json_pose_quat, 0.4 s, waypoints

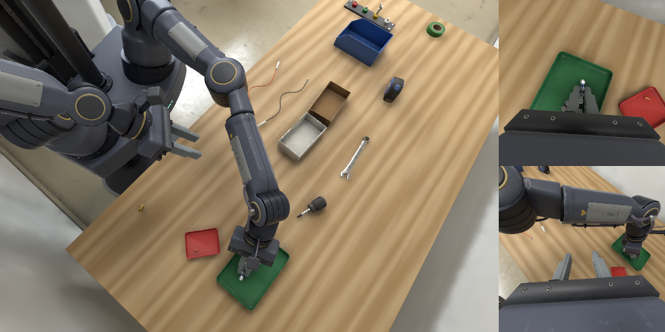R 384 -89 208, 64 32 -69, 61 -77 21, 40. L 612 -265 22, 6 -57 -82, -99 -11 0, 9. Camera 593 -285 772, -12 35 -93, 89 45 5
{"right": {"position": [0.384, -0.089, 0.208], "rotation": [0.034, -0.856, -0.339, -0.389], "gripper": 0.040}, "left": {"position": [0.612, -0.265, 0.022], "rotation": [0.199, 0.712, -0.636, 0.223], "gripper": 0.009}}

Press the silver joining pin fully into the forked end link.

{"right": {"position": [0.385, -0.088, 0.209], "rotation": [0.037, -0.855, -0.341, -0.389]}, "left": {"position": [0.612, -0.265, 0.021], "rotation": [0.199, 0.710, -0.636, 0.225], "gripper": 0.024}}
